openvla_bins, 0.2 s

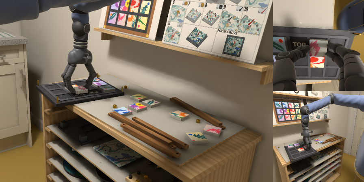R -258 -20 1313, -9 94 32, -82 11 -57, 53, tips 0 -39 176, 15 37 178, -15 37 178. Base. Camera 493, 7 -94 -33

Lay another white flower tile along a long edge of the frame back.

128 134 130 129 128 127 64 128 128 128 128 128 128 128 128 128 128 128 128
